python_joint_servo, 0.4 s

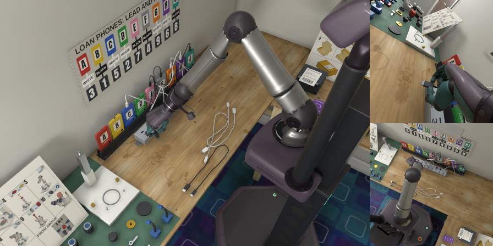R joints -8 48 12 103 -91 -28 33, 509 268 80, 14 11 -98, 21 97 14, 4, tips 18 33 107, 18 59 109, 7 44 65, -10 43 58, -22 41 52. Torso joints 685. Base. Camera -175 811 1168, 45 -47 -76, -72 -69 0
arm.servo_j([-0.148, 0.842, 0.204, 1.802, -1.594, -0.483, 0.579])
arm.gripper.move(0.004)
arm.move_thumb(0.018, 0.033, 0.107)
arm.move_index(0.018, 0.059, 0.109)
arm.move_middle(0.007, 0.044, 0.065)
arm.move_ring(-0.010, 0.043, 0.058)
arm.move_little(-0.022, 0.041, 0.052)
torso.move(0.685)
base.move(0.000, 0.000, 0.000)

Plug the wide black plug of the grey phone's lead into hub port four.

arm.servo_j([-0.041, 0.823, 0.205, 1.866, -1.379, -0.555, -0.243])
arm.gripper.move(0.000)
arm.move_thumb(0.018, 0.036, 0.105)
arm.move_index(0.019, 0.054, 0.106)
arm.move_ring(-0.011, 0.043, 0.058)
arm.move_little(-0.021, 0.041, 0.052)
